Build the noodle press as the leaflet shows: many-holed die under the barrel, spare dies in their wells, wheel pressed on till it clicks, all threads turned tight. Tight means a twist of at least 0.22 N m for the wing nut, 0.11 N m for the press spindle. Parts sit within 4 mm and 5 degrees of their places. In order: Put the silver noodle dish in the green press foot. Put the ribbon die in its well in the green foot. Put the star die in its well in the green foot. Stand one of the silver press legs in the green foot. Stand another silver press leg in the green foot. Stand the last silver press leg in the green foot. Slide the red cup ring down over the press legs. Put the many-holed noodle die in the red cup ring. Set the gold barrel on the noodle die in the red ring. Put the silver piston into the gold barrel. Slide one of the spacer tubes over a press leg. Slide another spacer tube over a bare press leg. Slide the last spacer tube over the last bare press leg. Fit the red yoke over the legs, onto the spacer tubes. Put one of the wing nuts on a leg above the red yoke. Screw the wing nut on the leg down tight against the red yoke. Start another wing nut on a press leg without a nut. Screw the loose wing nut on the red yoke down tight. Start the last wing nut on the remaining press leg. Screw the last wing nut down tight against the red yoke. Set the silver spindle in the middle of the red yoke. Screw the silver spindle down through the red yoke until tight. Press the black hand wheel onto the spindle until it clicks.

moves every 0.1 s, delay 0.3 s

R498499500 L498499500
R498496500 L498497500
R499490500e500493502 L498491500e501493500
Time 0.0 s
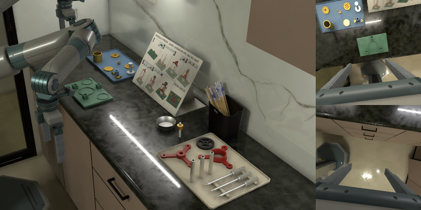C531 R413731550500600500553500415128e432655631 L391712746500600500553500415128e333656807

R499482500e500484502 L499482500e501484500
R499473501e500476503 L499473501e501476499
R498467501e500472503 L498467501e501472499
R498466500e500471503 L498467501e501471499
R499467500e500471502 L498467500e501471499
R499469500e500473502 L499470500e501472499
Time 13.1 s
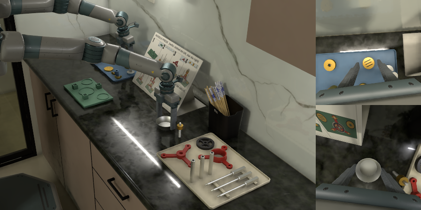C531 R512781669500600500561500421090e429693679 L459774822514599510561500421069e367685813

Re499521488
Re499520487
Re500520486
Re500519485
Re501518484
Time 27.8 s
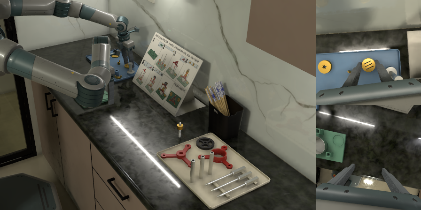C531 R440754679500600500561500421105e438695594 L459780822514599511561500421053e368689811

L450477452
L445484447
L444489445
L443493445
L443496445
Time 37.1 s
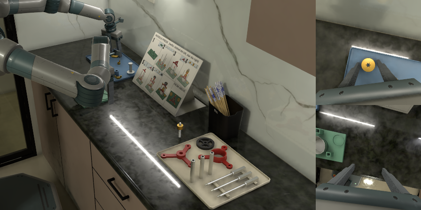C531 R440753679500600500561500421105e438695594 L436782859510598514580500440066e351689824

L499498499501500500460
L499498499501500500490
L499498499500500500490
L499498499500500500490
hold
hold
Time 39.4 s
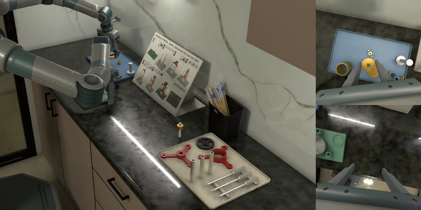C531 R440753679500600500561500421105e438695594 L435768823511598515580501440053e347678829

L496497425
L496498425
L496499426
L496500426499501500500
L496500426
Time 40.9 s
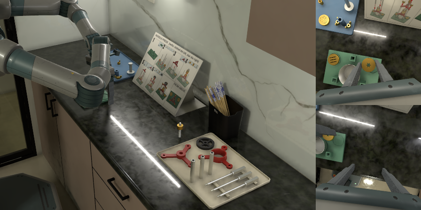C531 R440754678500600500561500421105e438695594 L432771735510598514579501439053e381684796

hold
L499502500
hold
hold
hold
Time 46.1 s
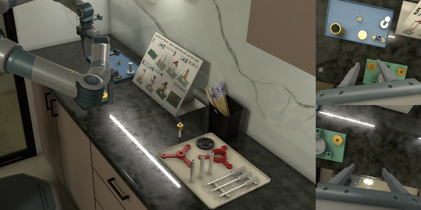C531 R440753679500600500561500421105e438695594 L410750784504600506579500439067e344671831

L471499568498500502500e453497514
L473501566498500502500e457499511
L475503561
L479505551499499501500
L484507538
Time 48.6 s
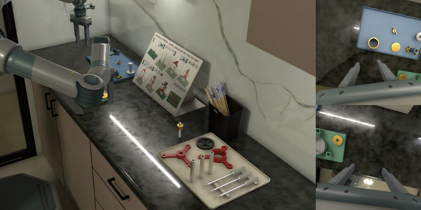C531 R440753679500600500561500421105e438695594 L392753831500600500579500439067e308670843

B494460531
B492452538
B491445544
B491439549
B491434553
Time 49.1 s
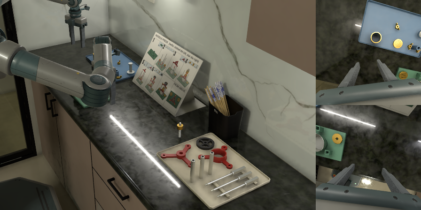C531 R442753677500600500566500425105e446695591 L384753826500600500583500444067e300670832

B491432555
B490431555
B490432554
B491434553
B491439550
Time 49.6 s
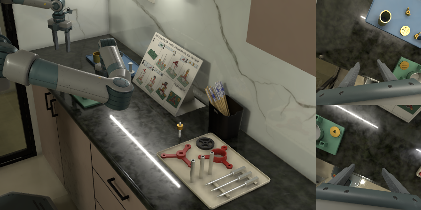C531 R449753671500600500578500438105e468695588 L365753807500600500592500460067e281670798

B492445544
B493453538
B494461532
B495470524
B496481515
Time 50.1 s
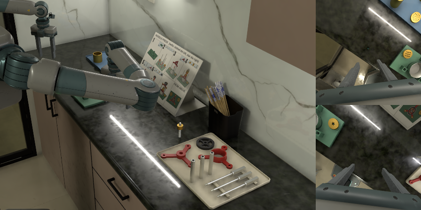C531 R457753666500600500588500453105e490695588 L349753784500600501597500478067e269670760

B498492507
hold
hold
hold
hold
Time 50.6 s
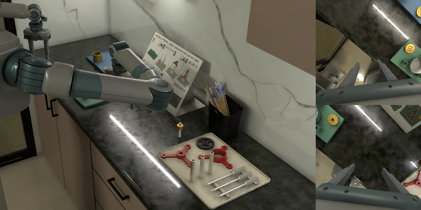C531 R461754664500600500592501460105e500695590 L344752774500600501599501485067e265670744

hold
hold
hold
hold
R505499495500501500500
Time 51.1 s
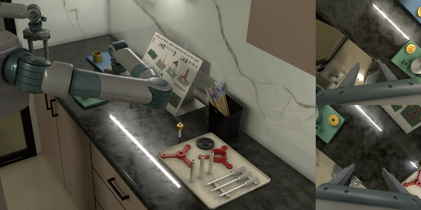C531 R460753665500600500592500460105e500695590 L344753774500600500599500485067e265670744

R513500490501502499497
R527501481501504498500
R539502472502506498490
R551502464502507498500
R558502459502508497489
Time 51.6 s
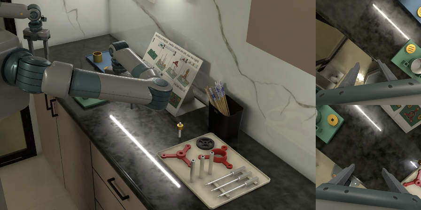C531 R461753664500600500591500460104e500695588 L344753775500600500599500485067e265670744

R562502457502509497500
R563502457503509496488
R563503456503509497500
R563503456503509496489e496483445
R564503456503509496500
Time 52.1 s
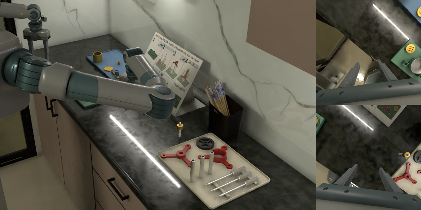C531 R481754651503600503587498451083e503692567 L344753774500600500599500485067e265670744

R564504456503509496488
R563504457503509497500
R563504456503509497489
R563504457503509497500
R563504456503509497494
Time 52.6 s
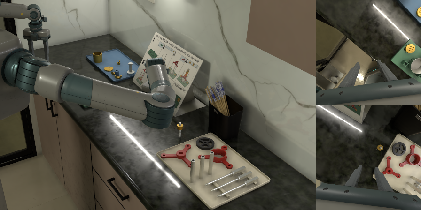C531 R507756634508599506580497440048e501685544 L344753774500600500599500485067e265670744

R563505456503508497500
R563504457503508496500
R563505457503509496500
R563505457503509496500
R562507457504509497500e498496494
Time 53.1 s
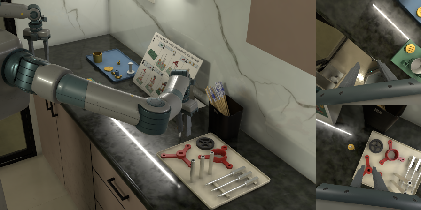C531 R533758617512599509572497431031e497681530 L344753774500600500599500485067e265670744

R562508457504509497497
R563509457504509497497
R561511458503508496500
R555514462503507497500
R546516468502506497500
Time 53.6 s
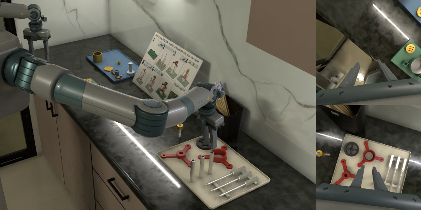C531 R558761600516598512563499423028e495679526 L344753774500600500599500485067e265670744

R532516478502505498500
R518515487
R507512494
R501509498
hold
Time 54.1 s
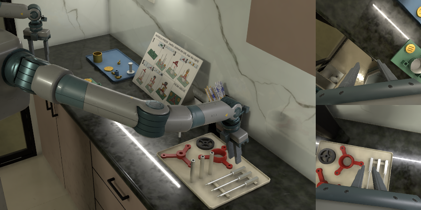C531 R580767585520597514555501417028e497683530 L344753774500600501599500485067e265670744

R499502500
hold
hold
hold
hold
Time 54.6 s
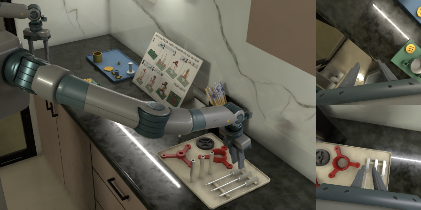C531 R582771584521597514554501416028e497685531 L344753774500600501599500485067e265670744

R498505500500500499497
R497512501500501499495
R496521501
R497526501
R498524500
R498518500
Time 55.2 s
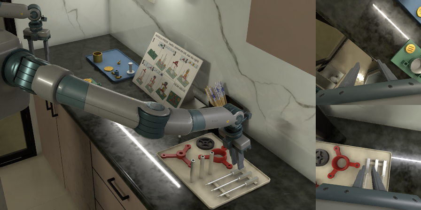C531 R582773584522597514554500416023e497685531 L344753774500600500599500485067e265670744

R499509500
R498504500
hold
hold
hold
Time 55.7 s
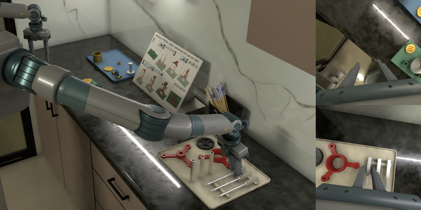C531 R581782584522597514554500416023e497689533 L344753774500600500599500485067e265670744

R499499500500500500477
hold
hold
hold
hold
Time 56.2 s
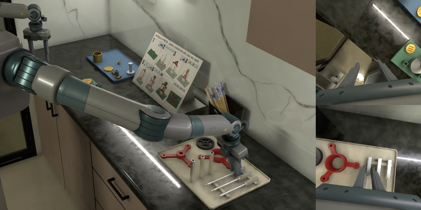C531 R581782584522596514554500416011e497689533 L344753774500600500599500485067e265670744

R499498499
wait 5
R499497500
hold
hold
R499491500
R498483500
R495468502
R490453506501501501500
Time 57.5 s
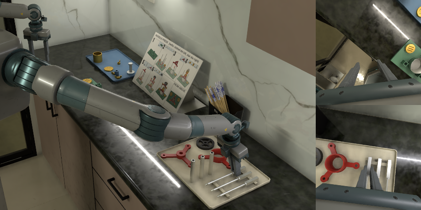C531 R581782584522597514554500416011e497689533 L344753774500600500599500485067e265670744

R483437513e499472485
R476427520502502502500
R466427530503503503500
R456432538505504504500
R447443546506505506500
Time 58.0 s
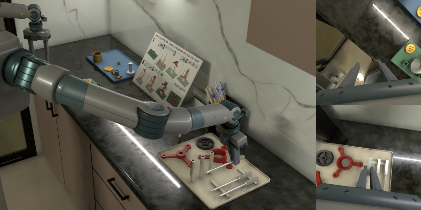C531 R578767587522596515553501415011e496683529 L344753774500600501599501485067e265670744

R441452551507507507500
R436462556508508508500
R433469559509509509500
R431476561510509510500
R429481561510510511500
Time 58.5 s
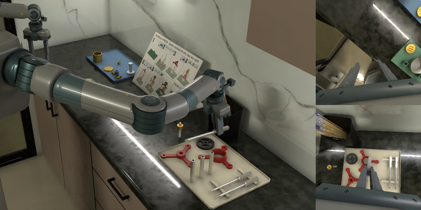C531 R560742603518596520546510412011e495675523 L344753774500600500599500485067e265671744

R429486562510510512500
R428489563510511512500e509508523
R428493563510511513500e510509527
R428495563510511514500e510511530
R427498563510511515500e510515533
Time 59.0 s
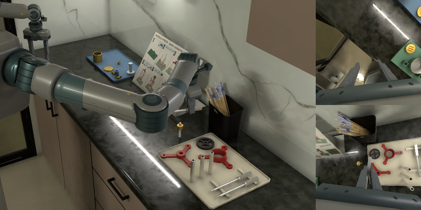C531 R533734627509595530531526409011e496676526 L344753774500600500599500485067e265671744

R427500563510511515500e510517538
R427501563510511516500e509520539
R428502562510512516500e508521543
R428504562509512518500e506525547
R428505562509512518500e504528549
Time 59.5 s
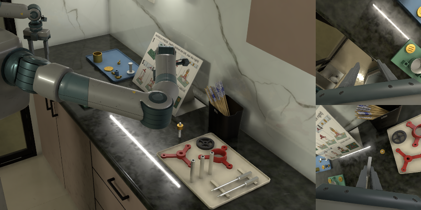C531 R505733653497591542510542410011e500680538 L344753774500600500599500485067e265670744

R429507562509512519500e501531552
R429508561509512520500e498533551
R429509561509512521500e494536552
R429509560508511522500e490539553
R429510560508511523500e485543554
